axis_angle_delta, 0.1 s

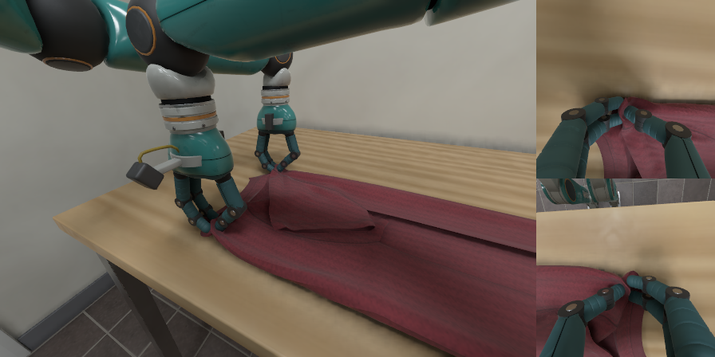R 357 211 16, 2 -5 -100, -1 100 -5, 2, tips 0 -9 141, 12 10 143, -12 10 143. L 581 204 16, -1 -6 -100, 1 -100 6, 0, tips 0 6 139, 12 -10 144, -12 -8 142. Base. Head 26 29. Camera 187 40 218, 79 38 -48, 43 -90 0

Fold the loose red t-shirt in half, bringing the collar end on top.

right position: 0.0 -0.3 -0.3; rotation: -0.74 0.60 -0.31 0.1; gripper: 0.0; thumb: 0.0 1.0 -0.4; index: 0.0 -0.9 -0.3; middle: 0.0 -0.9 -0.3
left position: 0.0 -0.3 -0.3; rotation: -0.37 0.90 -0.23 0.1; thumb: 0.0 -0.5 -0.1; index: 0.0 0.8 -0.2; middle: 0.0 0.5 -0.1
base: 0.0 0.0 0.0
